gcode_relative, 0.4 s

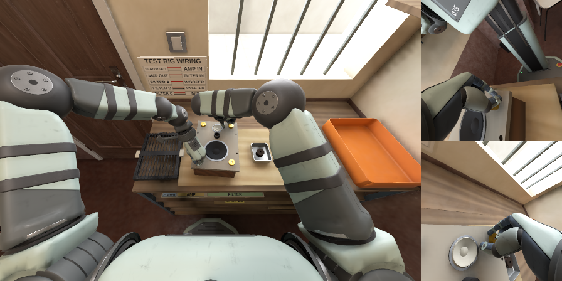R 575 -71 125, 1 0 -100, 65 -76 1, 11, tips 12 24 105, 12 57 106, 5 37 62, -8 34 56. L 377 59 123, -1 0 -100, 73 68 -1, 0, tips 17 -35 103, 14 -49 104, 5 -37 54, -8 -36 48. Base. Head 0 55. Camera 127 2 635, 57 0 -82, 0 -100 0

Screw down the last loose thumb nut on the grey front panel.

T1 G91 G1 X0.6 Y-0.8 Z-0.4 A0.4 B0.1 C3.2 S24.9
T1 M100 (thumb) -0.1 -6.2 0.0
T1 M100 (index) 1.2 2.8 -0.7
T2 G91 G1 X3.3 Y-2.5 Z-0.1 A0.1 B0.0 C3.2 S26.1
T2 M100 (thumb) 0.0 12.3 0.2
T2 M100 (index) -0.2 -9.4 0.2
T2 M100 (middle) 0.0 1.0 7.3
T2 M100 (ring) 0.0 1.4 4.4
